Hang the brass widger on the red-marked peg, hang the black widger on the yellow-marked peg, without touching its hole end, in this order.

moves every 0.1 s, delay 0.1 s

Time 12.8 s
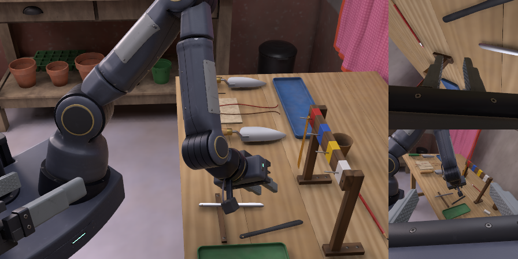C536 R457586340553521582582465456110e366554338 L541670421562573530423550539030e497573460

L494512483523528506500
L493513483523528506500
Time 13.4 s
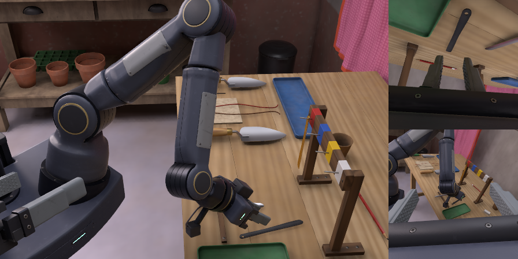C536 R457586340553521582583465456110e365554338 L537679410569568526459507591030e506581447

L500510499502503501500
L501506501
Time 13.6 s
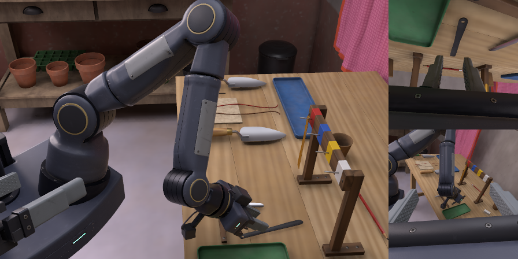C536 R457586340553521582583465456110e365554338 L537681409569568524467500594030e507583445

hold
hold
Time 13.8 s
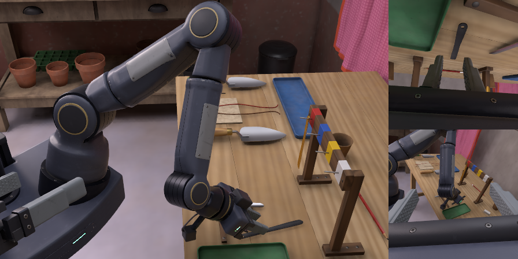C536 R457586340553521582583465456110e365554338 L537683409569568524467500594030e508585445

hold
L506501504500501500500
